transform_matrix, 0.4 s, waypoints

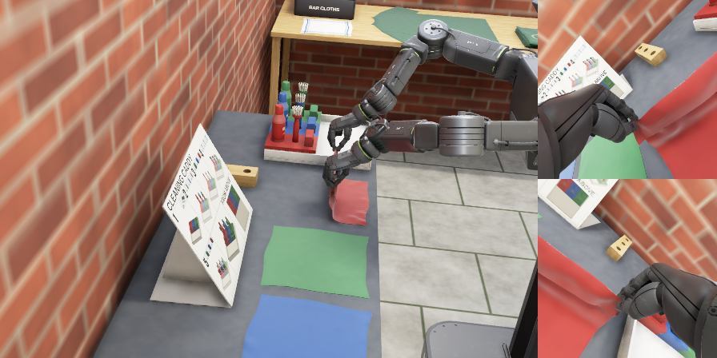R 611 -116 118, 12 1 -99, 99 -1 12, 0, tips 14 31 104, 20 43 106, 6 41 106, -8 36 47, -18 36 43. L 613 106 118, 12 1 -99, -99 1 -12, 0, tips 13 -32 103, 20 -42 105, 4 -39 104, -8 -36 47, -18 -35 43. Base. Camera 641 1632 996, 8 -86 -50, -99 -12 4
right matrix: 0.005 0.993 0.120 0.611 1.000 -0.006 0.005 -0.116 0.006 0.120 -0.993 0.118; gripper: 0.000; thumb: 0.014 0.031 0.104; index: 0.020 0.043 0.106; middle: 0.006 0.041 0.106; ring: -0.008 0.036 0.047; little: -0.018 0.036 0.043
left matrix: -0.006 -0.993 0.119 0.613 -1.000 0.007 0.006 0.106 -0.006 -0.119 -0.993 0.118; gripper: 0.000; thumb: 0.013 -0.032 0.103; index: 0.020 -0.042 0.105; middle: 0.004 -0.039 0.104; ring: -0.008 -0.036 0.047; little: -0.018 -0.035 0.043
base: 0.000 0.000 0.000

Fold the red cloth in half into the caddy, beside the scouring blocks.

right matrix: 0.005 0.997 0.080 0.651 1.000 -0.005 0.005 -0.116 0.006 0.080 -0.997 0.081; thumb: 0.017 0.060 0.089; index: 0.016 0.028 0.098; middle: 0.003 0.026 0.096; ring: -0.009 0.036 0.047
left matrix: -0.007 -0.996 0.083 0.654 -1.000 0.007 0.000 0.106 -0.001 -0.083 -0.997 0.081; thumb: 0.016 -0.056 0.091; index: 0.015 -0.027 0.098; middle: 0.004 -0.028 0.097; ring: -0.009 -0.036 0.047; little: -0.018 -0.034 0.043
